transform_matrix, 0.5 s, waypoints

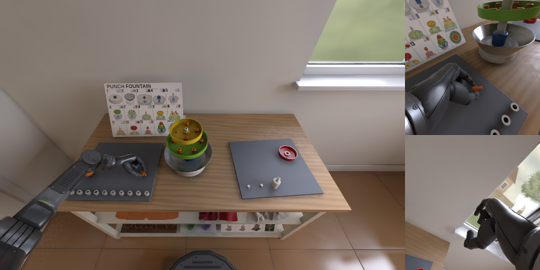R 496 -399 1480, 50 0 -87, 87 0 50, 26, tips 16 19 106, 16 76 107, 6 44 74, -10 41 66, -21 39 60. L 480 287 784, -22 -48 -85, -91 42 0, 5, tips 15 -32 125, 16 -60 126, 7 -44 67, -10 -41 59, -21 -40 53. Base. Head 0 46. Camera 74 0 1461, 69 0 -72, 0 -100 0
right matrix: 0.000 0.867 0.498 0.496 1.000 -0.002 0.004 -0.399 0.004 0.498 -0.867 1.480; gripper: 0.026; thumb: 0.016 0.019 0.106; index: 0.016 0.076 0.107; middle: 0.006 0.044 0.074; ring: -0.010 0.041 0.066; little: -0.021 0.039 0.060
left matrix: -0.355 -0.909 -0.217 0.480 -0.771 0.416 -0.482 0.287 0.529 -0.004 -0.849 0.784; gripper: 0.005; thumb: 0.015 -0.032 0.125; index: 0.016 -0.060 0.126; middle: 0.007 -0.044 0.067; ring: -0.010 -0.041 0.059; little: -0.021 -0.040 0.053
base: 0.000 0.000 0.000
head: -0.001 0.803

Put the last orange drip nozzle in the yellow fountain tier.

right matrix: 0.000 0.867 0.498 0.497 1.000 -0.002 0.004 -0.399 0.004 0.498 -0.867 1.480; gripper: 0.025; thumb: 0.016 0.018 0.107; ring: -0.010 0.041 0.065; little: -0.021 0.039 0.059
left matrix: -0.355 -0.909 -0.217 0.480 -0.771 0.416 -0.483 0.286 0.529 -0.004 -0.848 0.789; gripper: 0.000; thumb: 0.016 -0.038 0.123; index: 0.017 -0.055 0.125; little: -0.021 -0.041 0.054
